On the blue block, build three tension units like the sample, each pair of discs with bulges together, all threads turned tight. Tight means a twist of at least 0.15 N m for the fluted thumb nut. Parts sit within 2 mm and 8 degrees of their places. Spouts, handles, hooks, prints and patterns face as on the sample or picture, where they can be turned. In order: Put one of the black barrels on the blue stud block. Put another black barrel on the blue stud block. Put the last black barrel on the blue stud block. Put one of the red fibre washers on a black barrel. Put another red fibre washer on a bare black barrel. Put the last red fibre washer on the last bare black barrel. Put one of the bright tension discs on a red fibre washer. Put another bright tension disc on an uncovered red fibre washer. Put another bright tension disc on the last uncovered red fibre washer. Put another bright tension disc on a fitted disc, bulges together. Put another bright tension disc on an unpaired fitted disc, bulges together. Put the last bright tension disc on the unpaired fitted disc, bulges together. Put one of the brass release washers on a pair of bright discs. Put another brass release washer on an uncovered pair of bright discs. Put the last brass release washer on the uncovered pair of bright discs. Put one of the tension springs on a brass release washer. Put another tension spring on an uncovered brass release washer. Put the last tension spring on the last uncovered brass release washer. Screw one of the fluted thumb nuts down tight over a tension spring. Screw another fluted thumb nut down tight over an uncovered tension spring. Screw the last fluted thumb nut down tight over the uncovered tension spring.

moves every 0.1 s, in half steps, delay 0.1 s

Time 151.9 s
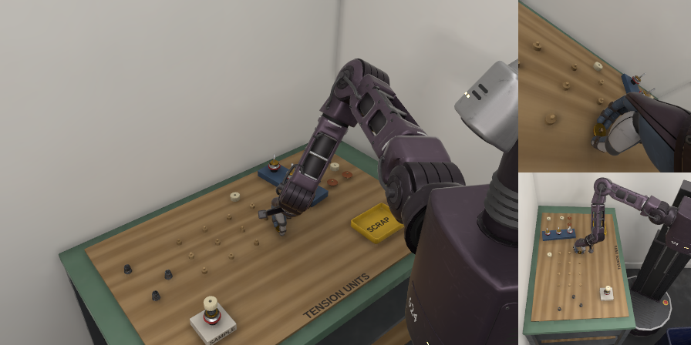C536 R508702472500600500477500597019t513523605i520554605m505554605r492534555l482533550e548603465

Rt501510498i499495499m500497499r500500497
Rt501510498i499494499m500496499l501500498
R499494498r500500498l501500498
R499488498t501510497r500500498
R499480498500504500500t501511497r500500498l500500498
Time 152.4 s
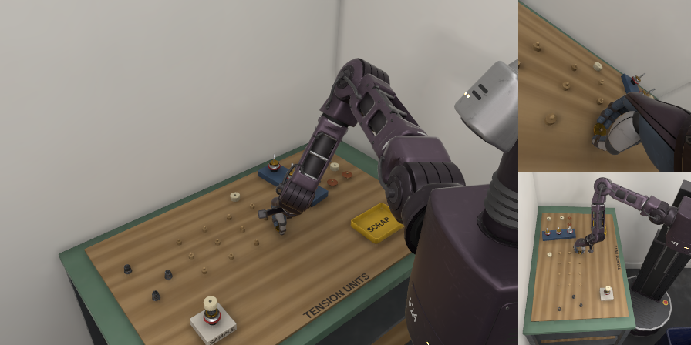C536 R508701472500600500477500597017t513524604i520554606m505554605r492534552l483533547e548602465

R500472500500510500500i499493498m500495498r500500498l500500498
R498464513500518500500r500500498
R500458531500524500500t501512497r500500498l500500498
R504454552500530500500l500501499
R509454567500534500500t501512496r499501498l500501499
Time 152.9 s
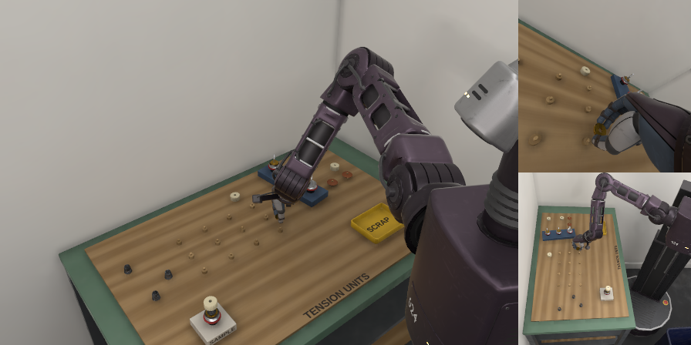C536 R508693476500600500491500600017t513525604i520554606m505554605r492534549l482533544e549597464

R517456577500536500500
R526460576500538500500
R538460573502538499500t501513496i499492497r500501499l500501499e501466490
R550462566502538499500m499494498
R557466559502538499500r500501499
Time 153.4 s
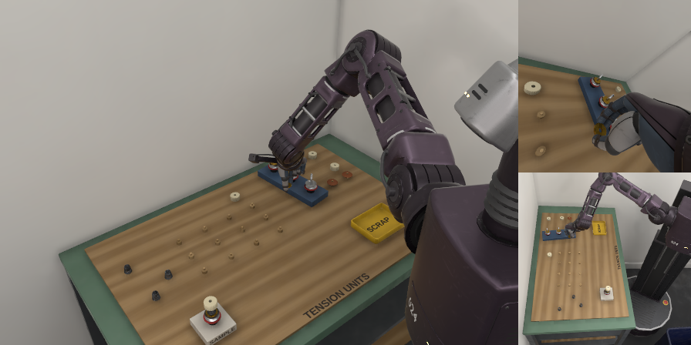C536 R514683495500600500523500597016t513525604i520553605m505554605r491535547l482535543e551587462

R564476550500538500500
R562490539501536502500
R553508526502532499500
R536518516502526499500
R518522506500522500500
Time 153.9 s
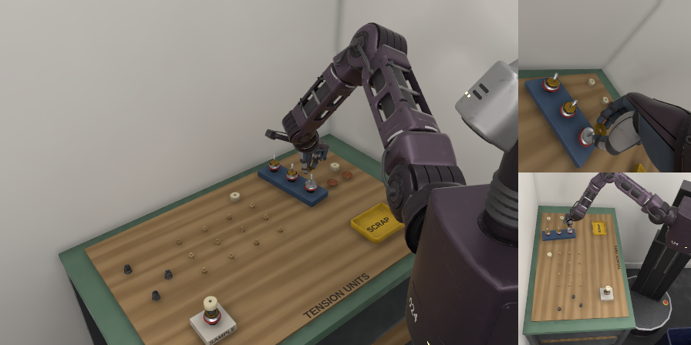C536 R529680506500600500552500586016t513525604i520553605m504554605r492536547l482535543e552583461

R506516499500516500500
R501508497
hold
hold
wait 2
R499502498
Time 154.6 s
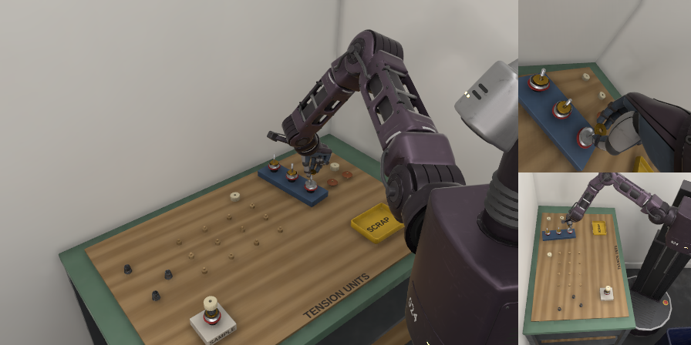C536 R530683507500600500559500581016t513525604i520553605m504554605r492536547l482535543e552587462

R499504498
R499508498
R499510498
R499510498
R499508498
